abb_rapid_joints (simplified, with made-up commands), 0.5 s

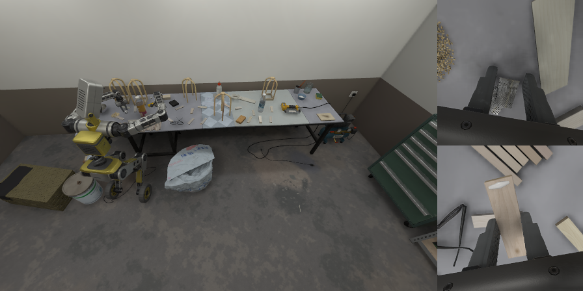R joints 100 57 -96 87 95 -92 -125, 486 -336 102, 0 0 -100, 43 90 0, 27. L joints 88 14 -98 46 -86 83 -91, 596 144 12, 0 0 -100, 84 -54 0, 33. Torso joints 165. Base. Camera -836 -1020 1220, 65 5 -76, 10 -99 2
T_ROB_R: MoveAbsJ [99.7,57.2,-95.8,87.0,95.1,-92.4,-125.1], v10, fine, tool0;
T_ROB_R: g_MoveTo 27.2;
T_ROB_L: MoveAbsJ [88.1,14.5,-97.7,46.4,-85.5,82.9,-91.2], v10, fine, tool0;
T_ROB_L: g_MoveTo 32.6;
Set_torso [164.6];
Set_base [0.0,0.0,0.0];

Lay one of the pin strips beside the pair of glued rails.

T_ROB_R: MoveAbsJ [99.7,57.1,-95.8,86.9,95.1,-92.4,-125.1], v10, fine, tool0;
T_ROB_R: g_MoveTo 0.3;
T_ROB_L: MoveAbsJ [88.0,14.5,-97.8,46.5,-85.7,82.7,-91.0], v10, fine, tool0;
T_ROB_L: g_MoveTo 30.9;
Set_base [0.0,0.1,0.0];
